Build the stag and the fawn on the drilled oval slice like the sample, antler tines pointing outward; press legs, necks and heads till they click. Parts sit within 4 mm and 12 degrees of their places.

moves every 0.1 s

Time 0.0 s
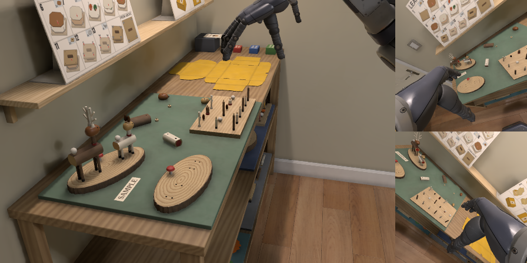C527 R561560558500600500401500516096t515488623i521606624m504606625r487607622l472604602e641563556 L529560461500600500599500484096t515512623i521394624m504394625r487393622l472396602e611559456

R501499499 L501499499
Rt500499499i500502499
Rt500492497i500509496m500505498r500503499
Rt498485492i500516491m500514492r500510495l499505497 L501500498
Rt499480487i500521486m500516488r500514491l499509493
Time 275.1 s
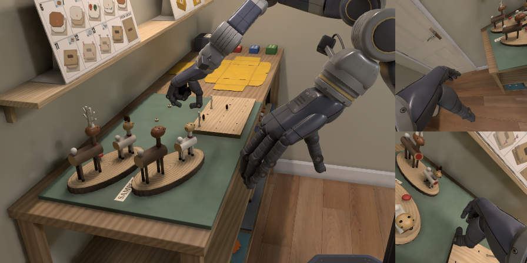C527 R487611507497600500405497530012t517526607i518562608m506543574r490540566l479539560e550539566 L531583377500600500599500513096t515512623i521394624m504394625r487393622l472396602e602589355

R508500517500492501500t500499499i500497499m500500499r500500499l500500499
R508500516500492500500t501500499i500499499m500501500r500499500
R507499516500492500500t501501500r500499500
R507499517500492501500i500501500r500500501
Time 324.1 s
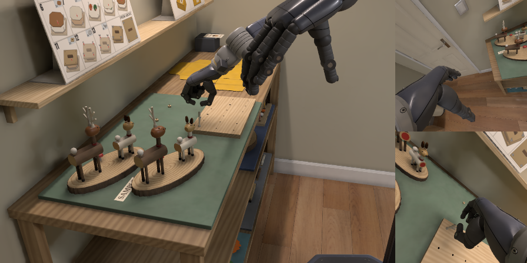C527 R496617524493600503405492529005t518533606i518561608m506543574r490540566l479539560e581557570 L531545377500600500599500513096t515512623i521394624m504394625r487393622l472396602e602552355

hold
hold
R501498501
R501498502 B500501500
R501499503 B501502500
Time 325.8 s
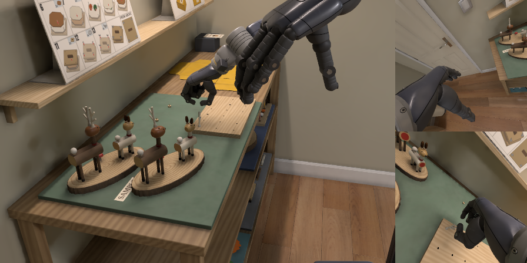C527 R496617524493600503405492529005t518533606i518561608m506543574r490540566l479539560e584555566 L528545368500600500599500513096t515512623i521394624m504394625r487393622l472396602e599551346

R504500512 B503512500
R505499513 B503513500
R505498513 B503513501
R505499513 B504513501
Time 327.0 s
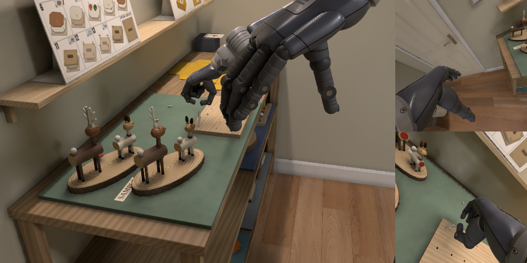C527 R496617524493600503405492529005t518533606i518561608m506543574r490540566l479539560e590549556 L522545349500600500599500513096t515512623i521394624m504394625r487393622l472396602e593551327

R506500516 B505516500
R506500517 B504517500
R506499517 B504517500
R506499516 B505516500
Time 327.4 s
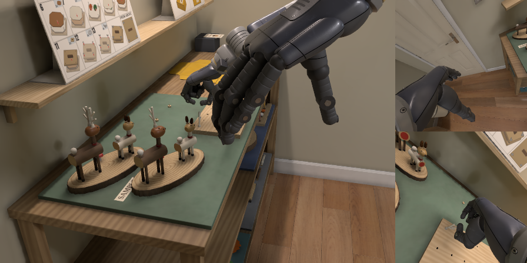C527 R496617524493600503405492529005t518533606i518561608m506543574r490540566l479539560e593546551 L520545342500600500599500513096t515512623i521394624m504394625r487393622l472396602e591551320

R505500517 B505516500
R505500517e505490506 B504516500
R506499516 B504516500
R506499516 B504516501
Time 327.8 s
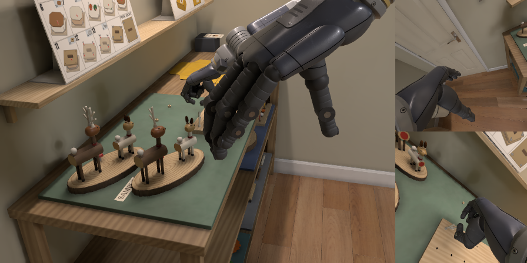C527 R496617525493600503405492529005t518533606i518561608m506543574r490540566l479539560e593542546 L518545336500600500599500513096t515512623i521394624m504394625r487393622l472396602e588551313

R506499516 B504516501
R505499515 B504516500
R505500515 B505515500
R505500515 B504515500
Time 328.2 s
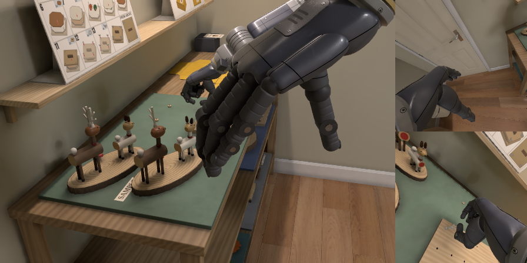C527 R496617524493600503405492529005t518533606i518561608m506543574r490540566l479539560e594539541 L516545328500600500599500513096t515512623i521394624m504394625r487393622l472396602e586551306

R505500515 B504514500
R505499515 B504514500
R505499514 B504514500
R505499513 B503513500
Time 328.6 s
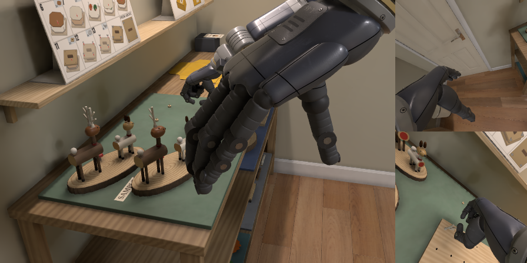C527 R495617525493600503405492529005t518533606i518561608m506543574r490540566l479539560e594536536 L513544322500600500599500513096t515512623i521394624m504394625r487393622l472396602e584551300

R505499512e500489504 B503512500
R505500512 B503512500
R504500512 B503512500
R504500511 B503511500
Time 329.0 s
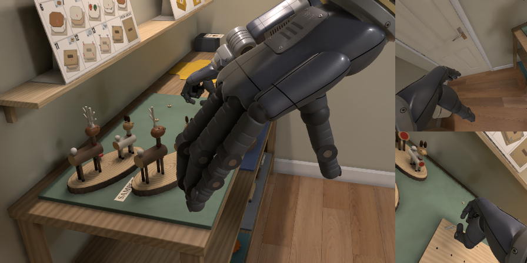C527 R496617525493600503405492529005t518533606i518561608m506543574r490540566l479539560e593532532 L512544317500600500599500513096t515512623i521394624m504394625r487393622l472396602e583551294

R504499510 B503510500
R503499509 B503509500
R503499509 B503509500
R503499508 B502508500
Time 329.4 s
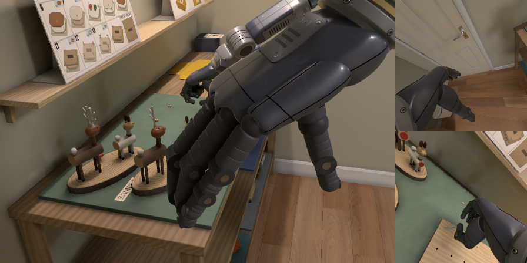C527 R495617525493600503405492529005t518533606i518561608m506543574r490540566l479539560e592529529 L511545313500600500599500513096t515512623i521394624m504394625r487393622l472396602e581551290

R503500507 B502507500
R503500507 B502506500
R503499506 B501506500
R502499504 B501505500
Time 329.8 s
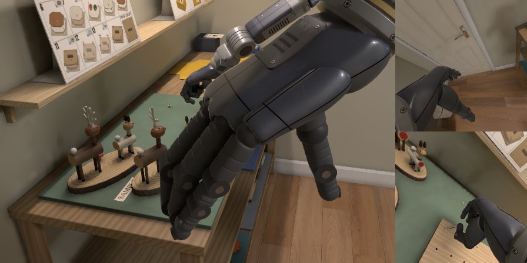C527 R495617525493600502405492529005t518533606i518561608m506543574r490540566l479539560e591527526 L510545309500600500599500513096t515512623i521394624m504394625r487393622l472396602e581551287

R502499504 B501504500
R502499503 B501503500
R502500502 B501502500
hold
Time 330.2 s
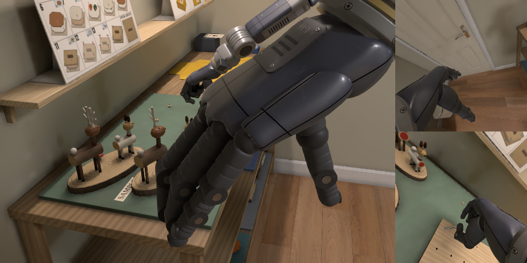C527 R495617525493600503404492529005t518533606i518561608m506543574r490540566l479539560e590526525 L509545308500600500599500513096t515512623i521394624m504394625r487393622l472396602e580551286

R501500501
hold
hold
hold
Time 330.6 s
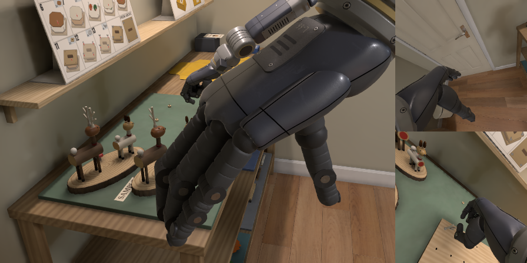C527 R495617525493600503405492529005t518533606i518561608m506543574r490540566l479539560e590526525 L509544308500600500599500513096t515512623i521394624m504394625r487393622l472396602e580551286

hold
R501493500
R501488499
R502490498
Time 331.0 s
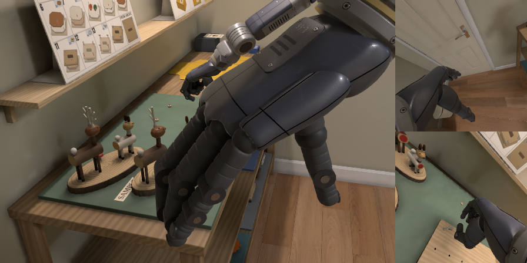C527 R495615525493600503405492529005t518533606i518561608m506543574r490540566l479539560e591524526 L509545308500600500599500513096t515512623i521394624m504394625r487393622l472396602e580551286

R502497496
R502512496
R501525497
R501527499
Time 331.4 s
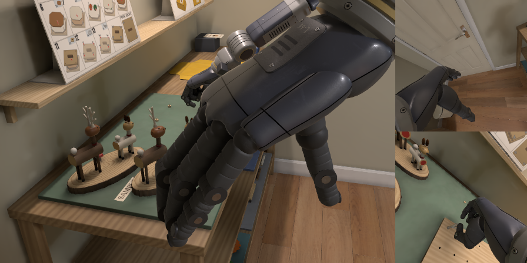C527 R496621524493600502405492529005t518533606i518561608m506543574r490540566l479539560e591529524 L509545308500600500599500513096t515512623i521394624m504394625r487393622l472396602e580551286

R501523499
R501517499
R501510500
R501504500
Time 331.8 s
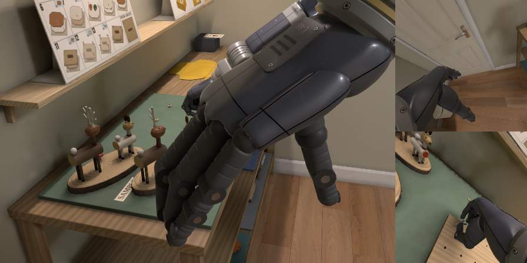C527 R496628524493600502405492529005t518533606i518561608m506543574r490540566l479539560e590536522 L509544308500600500599500513096t515512623i521394624m504394625r487393622l472396602e580551286

hold
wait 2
Rt499504500i500496500
Rt499505500i500495500
Rt500504500i500495500
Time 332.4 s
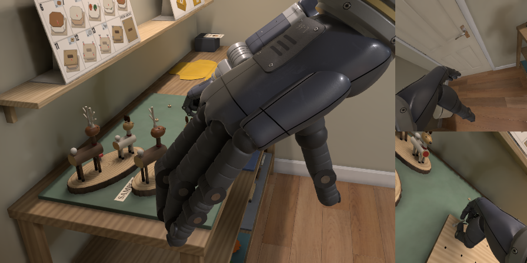C527 R496628523493600503405492529002t517534606i518559608m506543574r490540566l479539560e590536522 L509545308500600500599500513096t515512623i521394624m504394625r487393622l472396602e580551286

Rt500502500i500495500
Rt500501500i500495500
Rt500501500i501495499
Rt500499499i500499498
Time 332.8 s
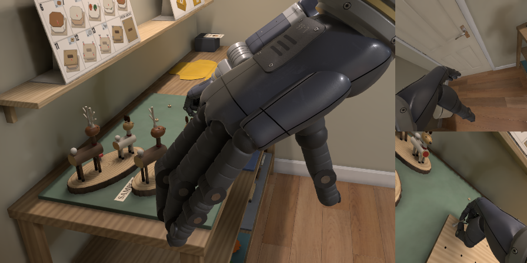C527 R496628523493600503405492529000t517537606i519555609m506543574r490540566l479539560e590536522 L509545308500600500599500513096t515512623i521394624m504394625r487393622l472396602e580551286

Rt501500498i501498498m500500498r500501498l500500498
Rm501500497r500500497
Rt500503499i500497499l500500497
Ri500498500m500500497r500500497
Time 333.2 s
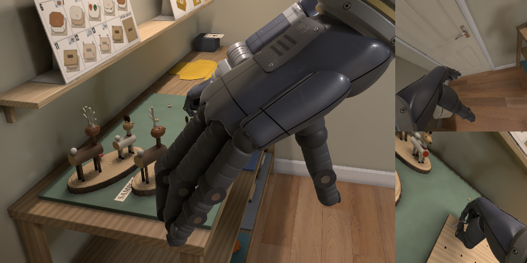C527 R496628523493600503405492529000t518536605i519553607m507543571r490540563l479539557e590536522 L509545308500600500599500513096t515512623i521394624m504394625r487393622l472396602e580551286

Rt500503500m500500497l500500498
Rm500500497r500501498l500501498
R501499500m500501498
R501493500i500497499r499501499
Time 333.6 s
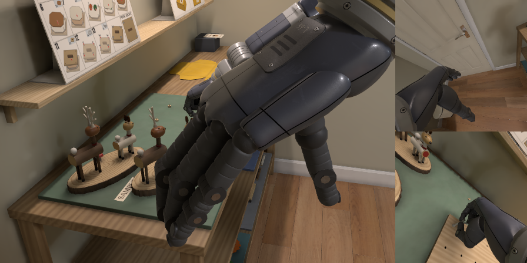C527 R496628524493600503405492529000t517537606i519554608m507544568r490541561l479540555e590536522 L509545308500600500599500513096t515512623i521394624m504394625r487393622l472396602e580551286

R501485500
R501474499
R500464498500501500500e502472509
R500460497500506500500e505476507
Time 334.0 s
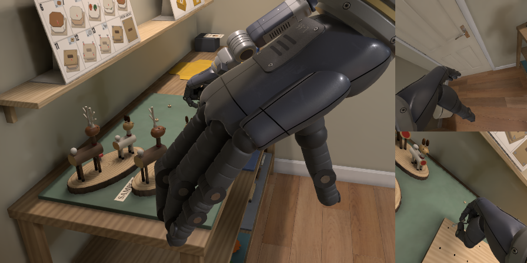C527 R496617523492600503405492529000t517537606i519553608m507544568r490541560l478540555e592528525 L509545308500600500599500513096t515512623i521394624m504394625r487393622l472396602e580551286

R500460496499511500500e508490502
R500463495499515500500e508498500
R499467494500517500500e500503499
R498470493501517500500e495505499
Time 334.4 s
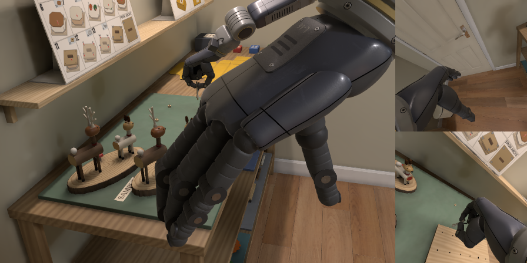C527 R495603522493600503411492546000t517537606i519553608m507544568r490541560l478540555e595526525 L509544308500600500599500513096t515512623i521394624m504394625r487393622l472396602e580551286

R498473491500517500500e489502500
R497476489500518500500
R497477487500518500500
R496480484500517499500
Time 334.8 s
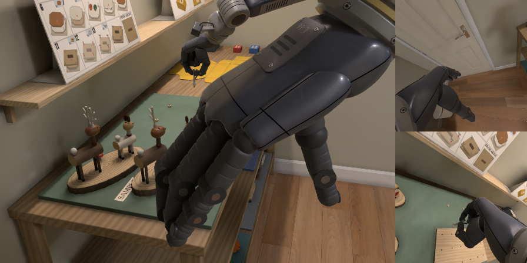C527 R494590517494600505430492571000t517537606i519553608m507544568r490541560l478540555e588528525 L509545308500600500599500513096t515512623i521394624m504394625r487393622l472396602e580551286

R496484482500517499500
R495489480500517500500e466503495
R495492479500517500500
R494496478501517500500
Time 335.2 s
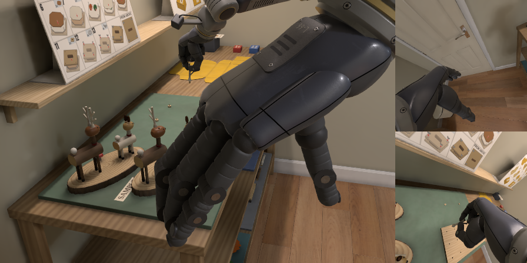C527 R491585509495600506447492585000t517537606i519553608m507544568r490541560l478540555e574530523 L509544308500600500599500513096t515512623i521394624m504394625r487393622l472396602e580551286

R494499477500518499500
R494500477500518499500
R495500477500517500500
R495500477500517500500e466506480
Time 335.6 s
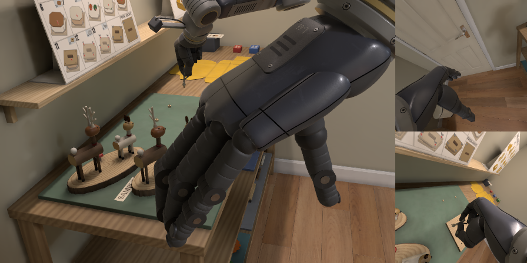C527 R488584499498600507472492596000t517537606i519553608m507544568r490541560l478540555e558535516 L509545308500600500599500513096t515512623i521394624m504394625r487393622l472396602e580551286

R495499477500518500500
R494499477500518500500
R494500477500517500500e468494478
R494500477500517500500e465474482
